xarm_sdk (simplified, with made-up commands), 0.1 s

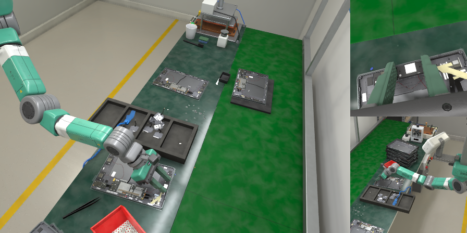R 749 -213 25, 71 1 -70, 2 -100 0, 36. Base. Camera 871 -642 807, -18 68 -71, 94 33 8
arm.set_servo_cartesian([749.2, -212.5, 25.5, 180.0, -45.5, 1.2])
arm.set_gripper_position(276)
base.move(0.0, 0.0, 0.0)

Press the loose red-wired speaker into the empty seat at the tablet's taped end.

arm.set_servo_cartesian([749.2, -212.5, 24.5, 180.0, -45.5, 1.2])
arm.set_gripper_position(247)
base.move(0.0, 0.2, 0.0)
